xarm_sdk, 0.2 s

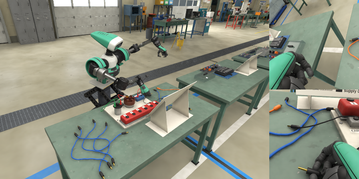R 470 144 -4, 36 37 -86, 73 -68 1, 0, tips 18 34 106, 19 56 108, 6 43 69, -10 40 61, -21 39 55. L 448 457 324, 1 -1 -100, -92 -39 0, 16, tips 18 -25 106, 17 -68 108, 6 -44 74, -10 -40 66, -21 -39 60. Base. Camera 1053 -1311 917, -41 77 -48, 87 49 4
right.set_servo_cartesian([470.0, 143.9, -3.6, 179.5, -30.8, 47.1])
right.set_gripper_position(3)
right.move_thumb(17.9, 34.3, 105.8)
right.move_index(18.6, 56.0, 107.7)
right.move_middle(6.5, 43.3, 69.2)
right.move_ring(-9.8, 39.9, 60.9)
right.move_little(-20.8, 39.2, 55.5)
left.set_servo_cartesian([448.2, 456.9, 324.3, -180.0, -0.7, -67.1])
left.set_gripper_position(140)
left.move_thumb(17.6, -25.2, 106.0)
left.move_index(17.5, -68.1, 107.7)
left.move_middle(6.4, -43.9, 73.9)
left.move_ring(-10.0, -40.2, 66.2)
left.move_little(-21.4, -39.1, 59.7)
base.move(0.0, 0.0, 0.0)

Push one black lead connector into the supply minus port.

right.set_servo_cartesian([470.1, 144.0, -4.0, 179.5, -30.8, 47.1])
right.set_gripper_position(0)
right.move_thumb(17.9, 37.3, 104.8)
right.move_index(19.6, 52.0, 106.7)
right.move_middle(6.4, 43.3, 67.2)
right.move_ring(-9.9, 40.9, 59.7)
right.move_little(-20.7, 40.2, 54.0)
left.set_servo_cartesian([448.2, 456.9, 324.4, -180.0, -0.7, -67.1])
left.set_gripper_position(141)
left.move_thumb(17.5, -25.5, 106.0)
left.move_index(17.5, -68.1, 107.6)
left.move_middle(6.4, -43.8, 74.2)
left.move_ring(-10.0, -40.2, 66.3)
left.move_little(-20.8, -39.2, 58.9)
base.move(0.2, 0.0, 0.0)
